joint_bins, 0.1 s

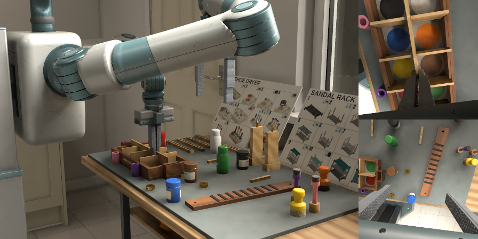R joints 112 53 -88 125 -67 98 -106, 458 -252 310, 0 0 -100, 0 -100 0, 128. L joints 93 23 -108 127 -98 75 15, 427 55 60, 0 0 -100, 100 0 0, 4. Torso joints 675. Base. Camera -323 -1366 541, 50 84 -22, 86 -52 -1

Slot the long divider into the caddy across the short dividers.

128 128 128 128 128 128 128 255 127 128 127 128 127 128 128 0 128 128 128 128
